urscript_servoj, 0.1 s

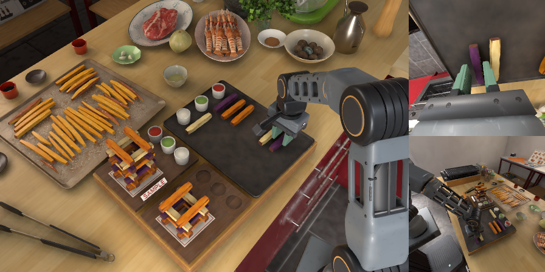R joints 48 24 109 1 47 -124, 351 -319 82, 1 0 -100, 97 -26 1, 26. Torso joints 535. Camera 196 384 930, 31 -54 -78, -87 -49 -1
servoj([0.8361, 0.4124, 1.9014, 0.0122, 0.8223, -2.1559])
rq_move(183)
set_torso([0.535])

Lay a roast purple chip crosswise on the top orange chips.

servoj([0.8337, 0.4193, 1.9052, 0.0122, 0.8115, -2.1623])
